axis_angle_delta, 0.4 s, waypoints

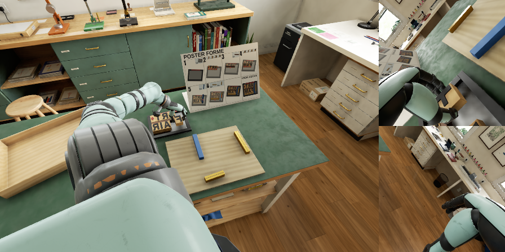R 413 -224 1061, 0 0 -100, 100 0 0, 81, tips 13 -10 103, 18 89 104, 3 90 105. L 284 657 848, 2 0 -100, -97 22 -2, 32, tips 13 -17 104, 18 -61 105, 4 -61 106. Base. Head 61 46. Camera 49 72 1475, 30 61 -73, 88 -48 -3

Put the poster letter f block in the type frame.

right position: 0.0 0.0 0.0; rotation: 0.72 -0.70 0.02 0.1
left position: -0.1 0.2 -2.0; rotation: 0.26 -0.96 0.00 0.6; gripper: 1.7; thumb: 0.1 -1.1 -0.2; index: 0.0 0.7 -0.1; middle: 0.0 0.4 -0.1
base: 0.0 0.0 0.0
